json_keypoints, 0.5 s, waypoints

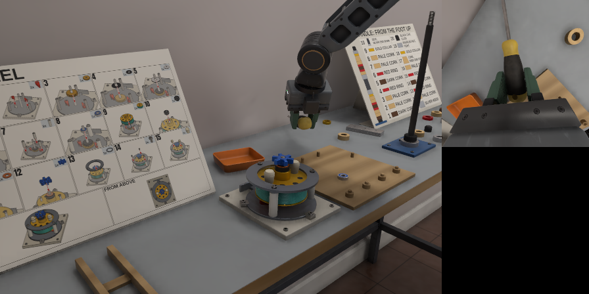R 606 -4 822, 29 -24 -93, -65 -76 -1, 33. Base. Camera 57 778 1119, 68 -63 -36, -68 -73 -1
{"arm": {"points": [571.4, 24.3, 933.8, 622.8, 16.3, 822.4, 588.6, -24.2, 822.2]}, "base": [0.0, 0.0, 0.000]}

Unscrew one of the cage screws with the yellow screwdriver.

{"arm": {"points": [652.8, -7.0, 1030.5, 667.0, 33.2, 915.6, 620.1, 18.4, 915.2]}}
